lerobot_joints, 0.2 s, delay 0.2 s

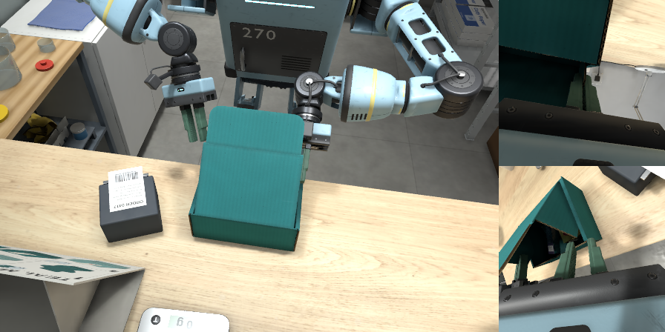R joints 143 45 -123 129 -116 49 115, 487 -136 149, 54 28 -79, -19 -88 -44, 20. L joints 102 32 -98 125 9 -91 96, 539 98 117, 91 0 -41, 1 100 3, 2. Torso joints 445. Base. Camera 1080 55 765, -65 -8 -76, -15 99 3
{"right_j1.pos": 143.1, "right_j2.pos": 44.8, "right_j3.pos": -122.7, "right_j4.pos": 129.5, "right_j5.pos": -116.3, "right_j6.pos": 49.2, "right_j7.pos": 115.5, "right_grip.pos": 18, "left_j1.pos": 101.8, "left_j2.pos": 32.3, "left_j3.pos": -98.4, "left_j4.pos": 125.1, "left_j5.pos": 9.1, "left_j6.pos": -91.2, "left_j7.pos": 95.7, "left_grip.pos": 2, "t1.pos": 444.8, "forward.pos": 0.0, "left.pos": 0.0, "turn_left.pos": 0.0}

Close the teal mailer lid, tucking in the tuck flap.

{"right_j1.pos": 143.5, "right_j2.pos": 50.7, "right_j3.pos": -121.5, "right_j4.pos": 122.3, "right_j5.pos": -88.5, "right_j6.pos": 40.8, "right_j7.pos": 96.1, "right_grip.pos": 18, "left_j1.pos": 102.2, "left_j2.pos": 32.1, "left_j3.pos": -98.4, "left_j4.pos": 125.3, "left_j5.pos": 8.9, "left_j6.pos": -91.9, "left_j7.pos": 95.4, "left_grip.pos": 0, "t1.pos": 442.5, "forward.pos": 0.0, "left.pos": -0.1, "turn_left.pos": 0.0}
